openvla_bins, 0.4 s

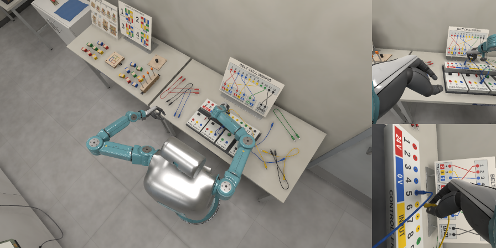R 315 -92 1588, 59 39 70, 8 -90 44, 0, tips 15 36 125, 17 57 126, 7 45 63. L -161 -54 1502, 75 45 47, -32 89 -34, 9, tips 15 -29 125, 15 -64 126, 6 -44 75. Base. Camera 2387, -13 -39 -91

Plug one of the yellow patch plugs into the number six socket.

128 128 131 129 129 126 1 128 121 131 127 135 131 128 128 129 128 128 128 128 128 128 25 128 128 128 128 128 128 128 128 128 128 128 128
